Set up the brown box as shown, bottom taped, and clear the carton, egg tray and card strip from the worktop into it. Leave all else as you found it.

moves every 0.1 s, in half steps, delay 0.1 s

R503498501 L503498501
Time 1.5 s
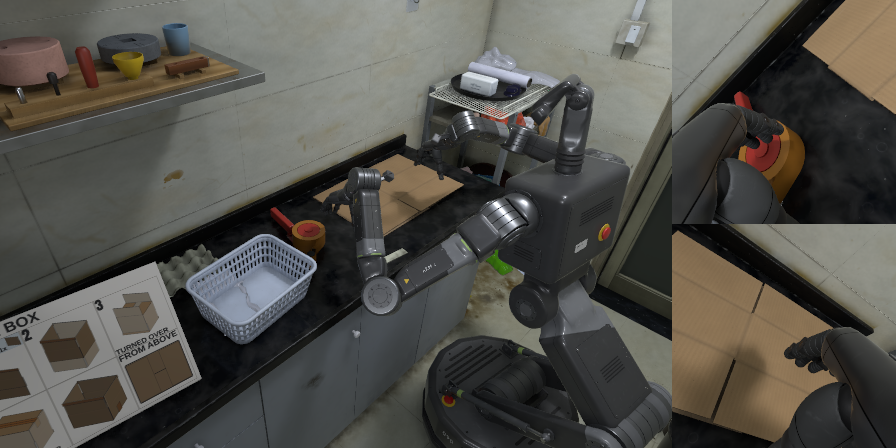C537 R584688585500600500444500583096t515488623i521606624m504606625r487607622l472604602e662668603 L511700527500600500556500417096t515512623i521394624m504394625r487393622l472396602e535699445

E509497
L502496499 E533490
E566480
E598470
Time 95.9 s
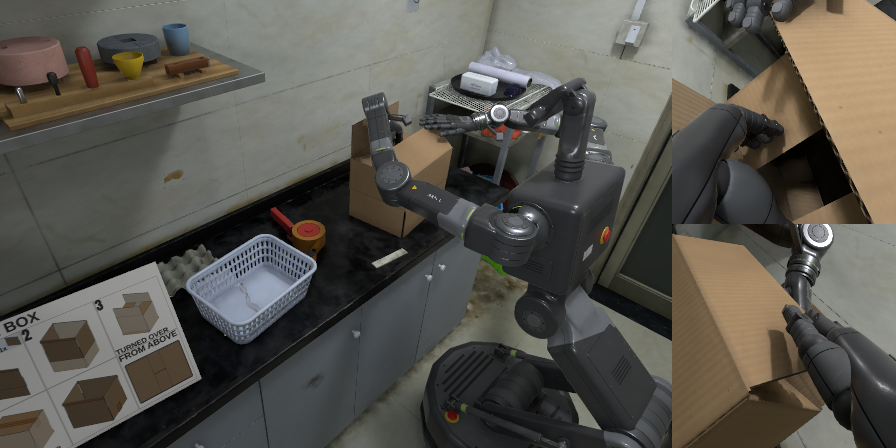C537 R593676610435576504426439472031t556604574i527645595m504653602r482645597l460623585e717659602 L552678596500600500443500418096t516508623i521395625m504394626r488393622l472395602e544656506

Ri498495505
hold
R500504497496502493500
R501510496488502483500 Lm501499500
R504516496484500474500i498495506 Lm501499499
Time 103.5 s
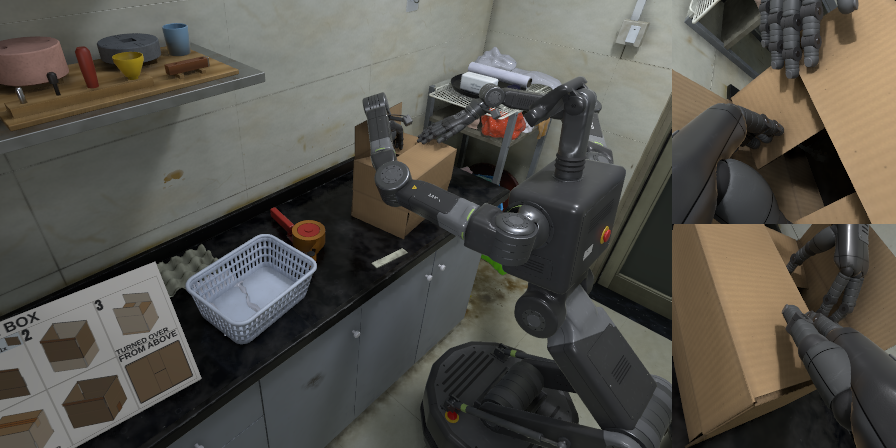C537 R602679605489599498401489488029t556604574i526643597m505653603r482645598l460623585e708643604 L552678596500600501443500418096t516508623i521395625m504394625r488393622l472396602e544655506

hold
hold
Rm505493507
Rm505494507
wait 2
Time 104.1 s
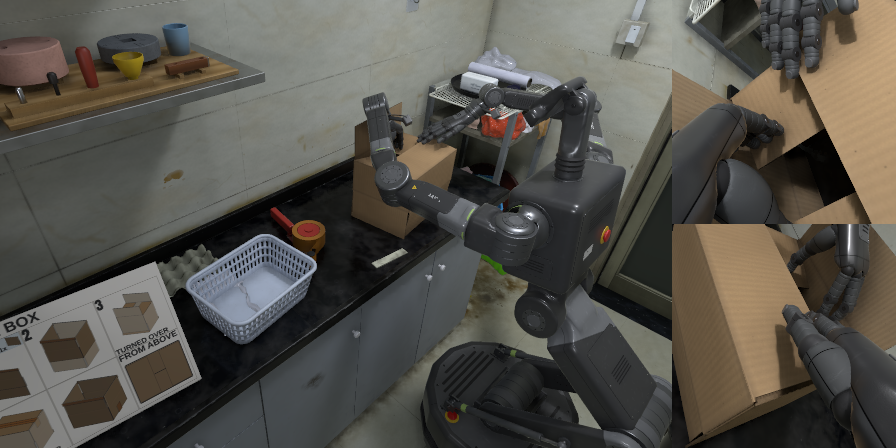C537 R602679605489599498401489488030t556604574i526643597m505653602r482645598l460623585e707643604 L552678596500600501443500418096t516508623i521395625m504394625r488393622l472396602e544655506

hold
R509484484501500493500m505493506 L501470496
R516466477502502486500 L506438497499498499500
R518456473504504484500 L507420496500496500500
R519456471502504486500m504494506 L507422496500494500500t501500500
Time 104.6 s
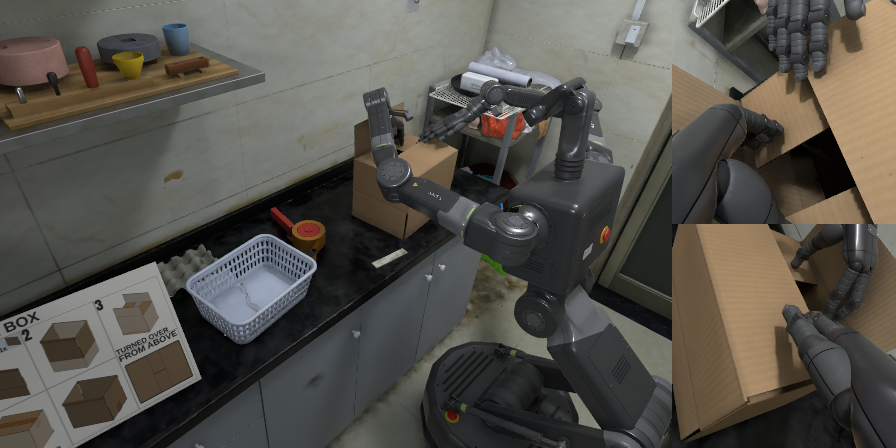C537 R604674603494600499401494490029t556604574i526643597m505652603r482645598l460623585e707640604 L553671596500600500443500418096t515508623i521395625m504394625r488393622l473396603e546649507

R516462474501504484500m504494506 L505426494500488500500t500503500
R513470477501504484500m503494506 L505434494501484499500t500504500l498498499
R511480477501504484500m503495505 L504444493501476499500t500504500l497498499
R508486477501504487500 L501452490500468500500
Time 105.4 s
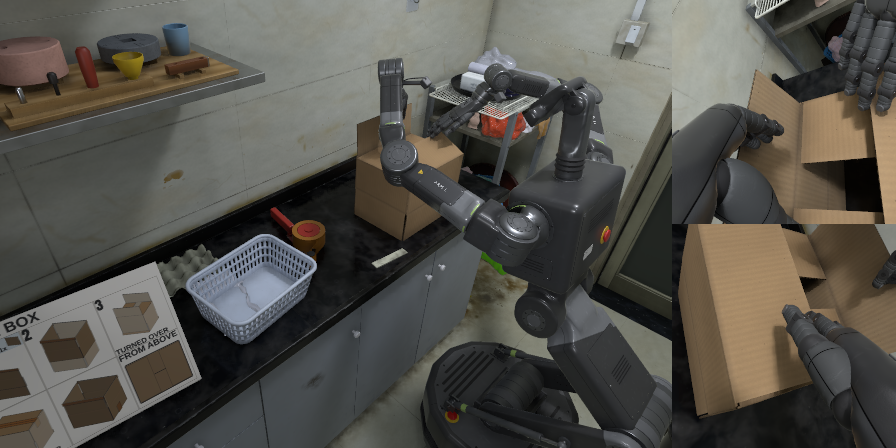C537 R609665596511599499401511500029t556604574i526643597m505652603r482645598l460623585e703631602 L554649594500600500475500403096t515512623i521395625m504394625r489394622l471395602e545637503

R508496480501504487500m504497503 L501464487500462500500
R506496481498506487500 L500466489500462500500r498498499l501499499
R505496483498506487500m502496504 L498468490500464500500
R502498483500504489500i500501499m501499501 L495472490500464500500
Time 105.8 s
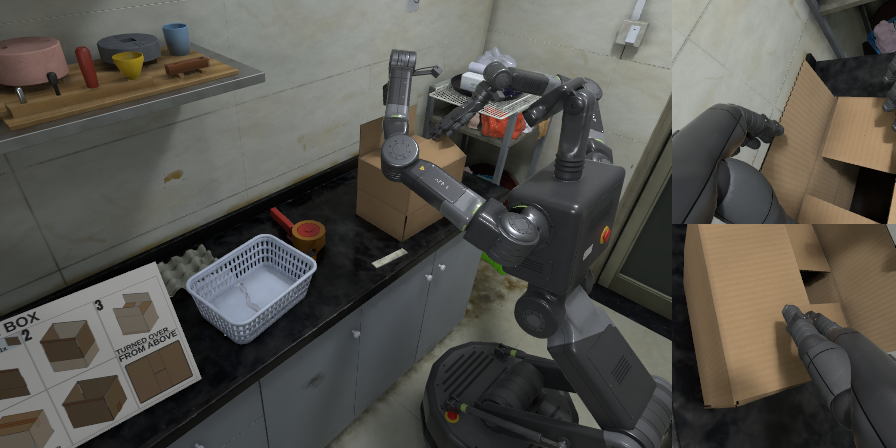C537 R611664593519598498402519505029t556604574i526643597m506652604r482645598l460623585e700628602 L554641592501600500503500400096t515512623i521395625m504394625r487393622l472399604e545632501

R501502484501504490500i501501498 L491478495500464500500
R500506489500504492500i501501498m501499500 L487486499500464500500r501500500
R498508490500502494500m501499501 L482494502500462500500
R497510492500502494500i500499501m501499501 L478496506501464501500
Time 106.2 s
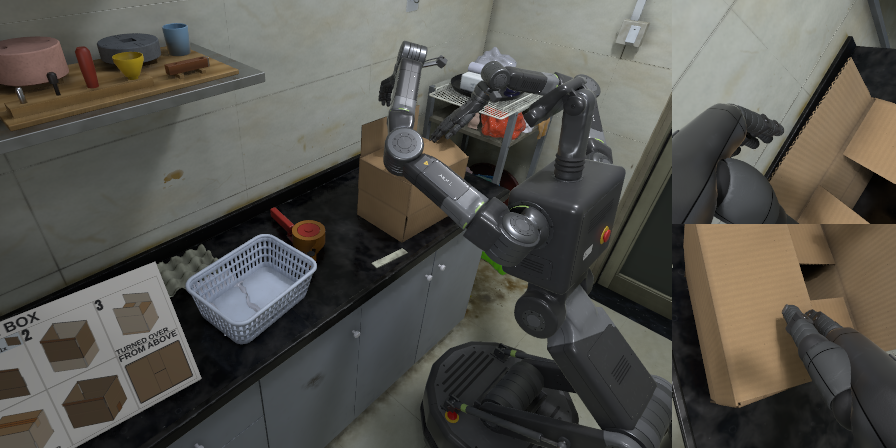C537 R611664591524597497403524509030t556604574i527645595m505652603r482645598l460623585e698627602 L552638592501600500530500405096t515512623i521395625m504394625r487393621l473399604e547628501

R497512492500502494500m501499502 L478498506500464503500e517484508
R497512492498502496500m501499501 L478500506500464500500e520480511
R497512492498502496500m501499501 L476500505500464500500e522486515
R496512493500502494500i501498502 L479504505500464500500
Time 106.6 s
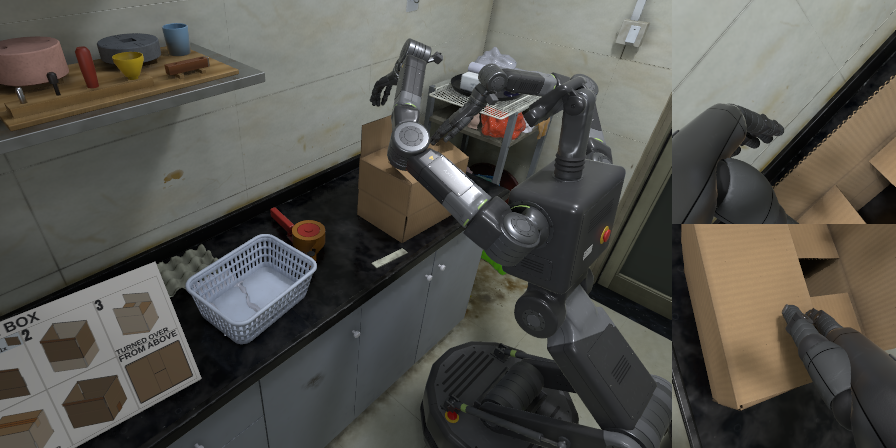C537 R610667590526596496404526511030t556604574i526644595m504653603r482645598l460623585e697627602 L547638594501600500555500416096t515512623i521395625m504394625r488393621l473399604e551625503

R497510494501502496500 L482516502500466500500
R497508494501502496500i501498503 L486528498500470500500
R498506493i501499502m501500500 L495544487500476500500
Ri501498503 L506554479501482501500
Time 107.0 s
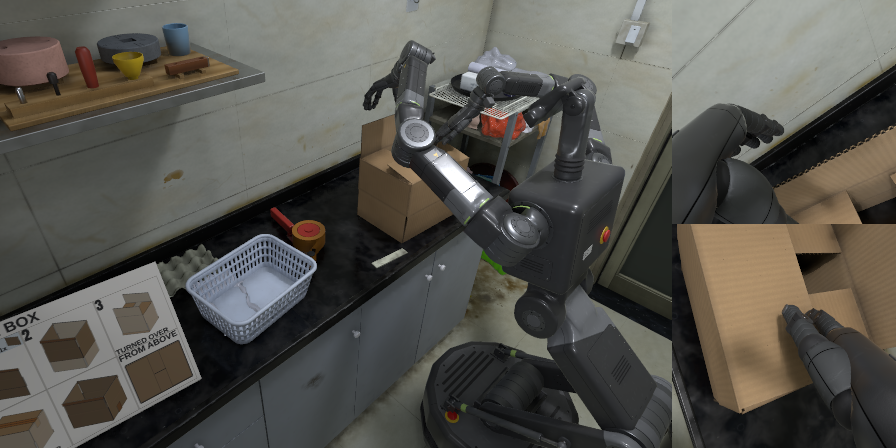C537 R610669589528596496405528514030t556604574i526644596m504652603r482645598l460623585e695627602 L544643594501600500573500432096t515512623i521395625m504394625r488393621l473399604e551627505

L520548470500488500500
Rm502500500 L537532463500494500500
L545520460
Rm501501499 L547518459l500498499e484504485
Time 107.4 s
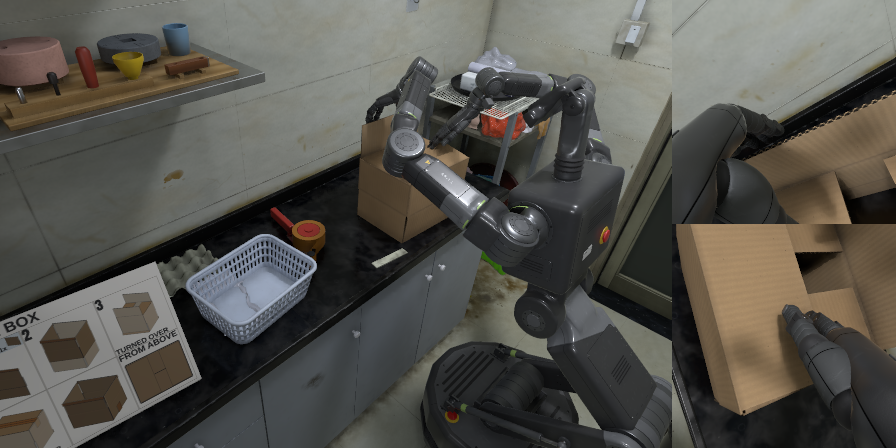C537 R610669589528596496405528514030t556604574i526644597m505653603r482645598l460623585e695627602 L549652588500600501578501438096t515512623i521395625m504394625r488393621l472399604e545631501

L545526460l500498499e485506486
R500500497499500499500 L541536465l500499499e487510491
Rm499500500 L537544472e488512492
Ri501500500 L530548476r500501501l500502501e491504492
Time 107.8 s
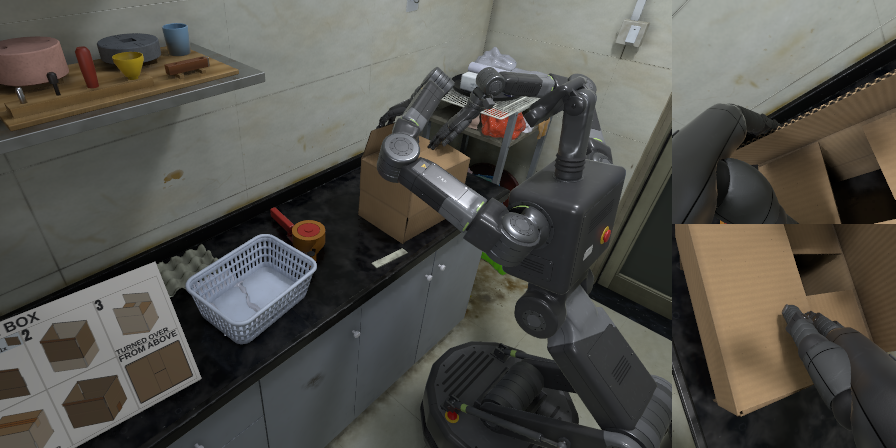C537 R610669589528596496405528514029t556604574i527643598m505654602r482645598l460623585e696627602 L558657581499600502578502438096t515512623i521395624m504393625r488392621l472394601e542633497

L522548482r500502501e491506492
R499500499i498500499 L515548484
L514552485m500505501r500504501
Ri497500499 L511552488r499505501
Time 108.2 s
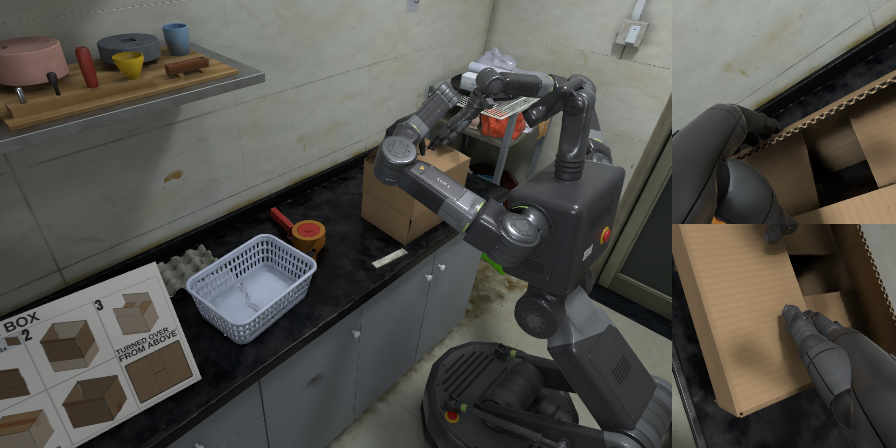C537 R610669589528596496405528513029t556604574i529643597m505653602r482645598l460623585e695627602 L562666578498600502578503438096t515512623i521393624m504390624r488391621l473398604e540634496

Ri497499501 L505538494m500506502
Ri498499502l499502498 Li500503501r500505502
Ri498497504l499503497 Li500504502m501510503r500506502
Ri499498502l498503496 Lm501511503r500507503
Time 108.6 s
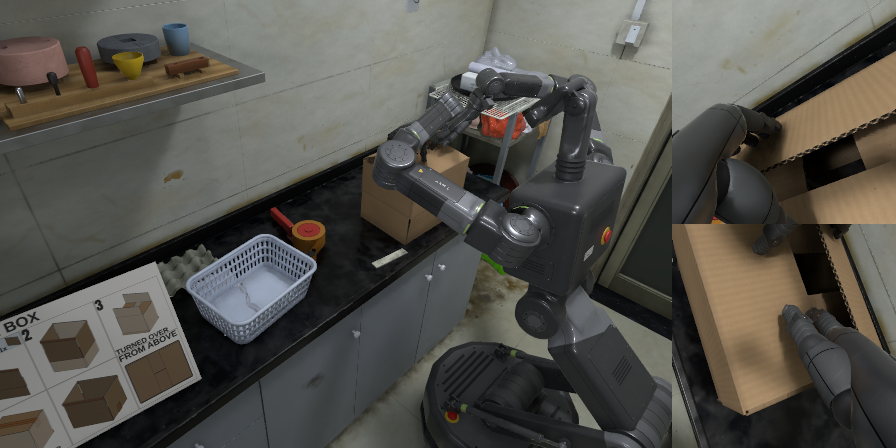C537 R610669588528596495405529513031t556604574i527645594m504654602r482645598l461621588e695627602 L563668577496600504578506438096t515512623i521391623m504388623r487390620l473398604e539635495

Ri499497503l498503495 Li501505502m501512504r500507502
R499492501l497504495 L503522497i501506502m501513504r500508502
R499478501i500497505l497504495 L504502496m501514504r500508502
R497462503l497504495 L504478496i500506502m501515504r500508502
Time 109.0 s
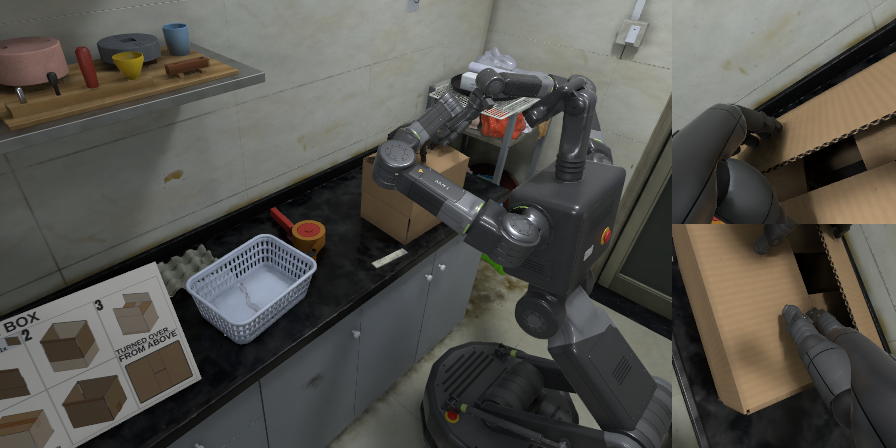C537 R610668589529596495405529513030t556604574i527644596m504654602r482645598l461622586e695627602 L563667577496600504578506438096t515512623i521393624m504391625r488393621l473398604e540635496

R500450503i499497504l498503496 L504458496i500505502r500507502
R504446501i498496504e498476490 L504442496i500503501m500511502
R510438504i500501499l501499501e501472487 L503426497i500498499m500506500r500497500e520452499
R514432508 L501418496i500497499m500502500r500495499e525434491
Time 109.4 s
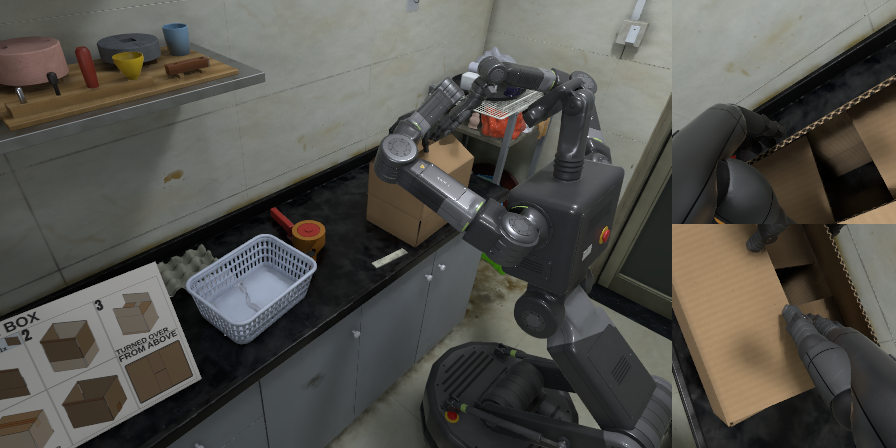C537 R611657590528596495405529514029t556604574i526641600m504654602r482645598l459625583e695622600 L563656577500600501578501438096t515513623i521399626m504403627r488398623l473398604e542628496

R519428512i501503497l501498502 L500414497i500495498m500496499r500495498e527440492
R517430514 L500418497m500491498r500497499e530448498
R510454510i500500499 L500448497m500492498e520466497
hold
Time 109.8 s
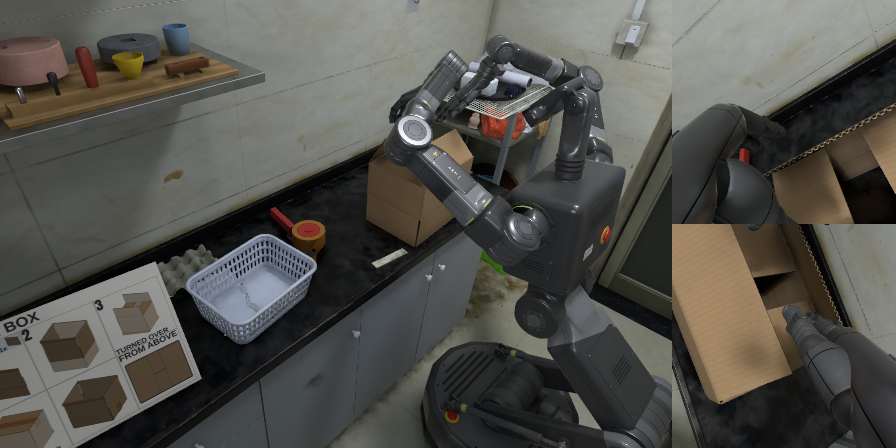C537 R614644593528596495405529514030t556604574i527643598m504654602r482645598l460623585e696618598 L564641577500600501578500438096t515513623i521398626m504396626r487393622l473398603e548617494

L497498497m500498500
Ri500499500
R501498496i500499500 L500498497
Ri501503496
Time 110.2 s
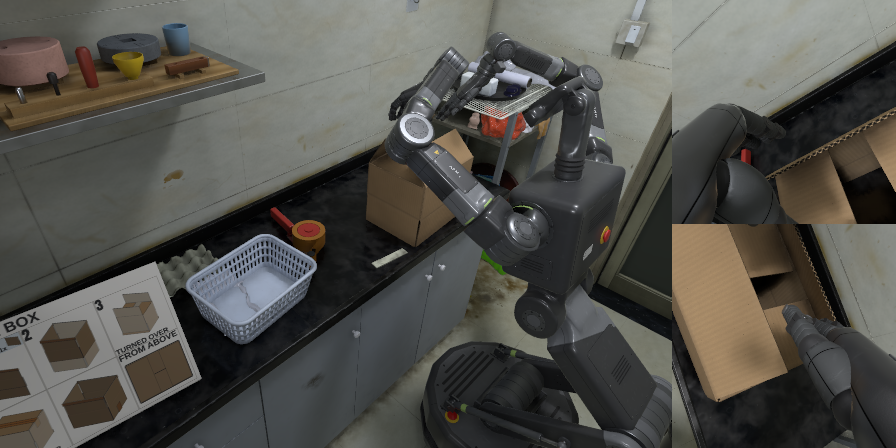C537 R614644593529596495405529514027t556604574i526639603m504654602r482645598l460623585e696618598 L563641577500600501578500438096t515512623i521399626m504394626r487393622l473398603e548617494

R503498497i501505494
R503498497
hold
hold
Ri500499500
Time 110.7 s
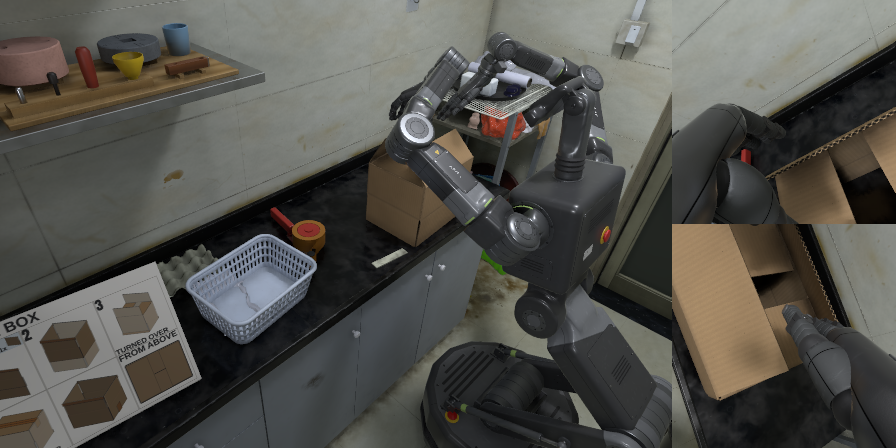C537 R615644593529596495405529514029t556604574i527641600m504654602r482645598l460623585e696618598 L563641577500600501578500438096t515512623i521399626m504394626r487393622l473398603e548617494

Ri500503496 B500504500
B500512500
B500522500
B500530500
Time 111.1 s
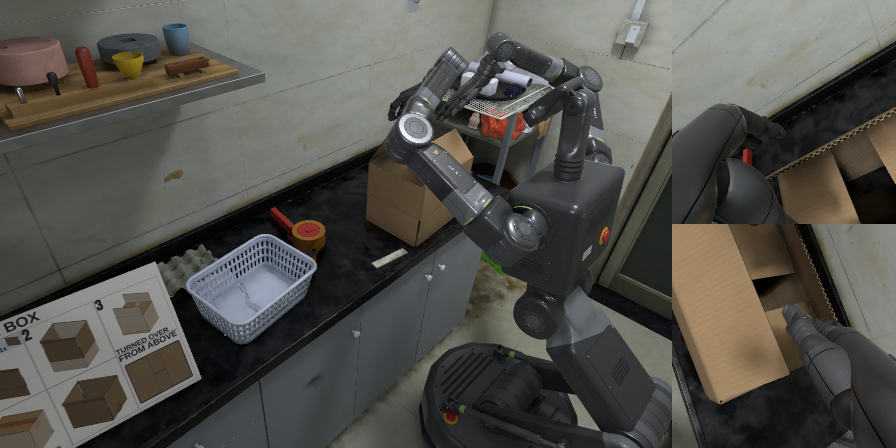C537 R611644591529596495405529513029t556604574i526641601m504654602r482645598l460623585e692618595 L560641574500600500578500438096t515512623i521399626m504394626r487393622l473398603e544617490

B500539499
Ri500499500 B498548500
Ri500503496 B498552500
B499555500
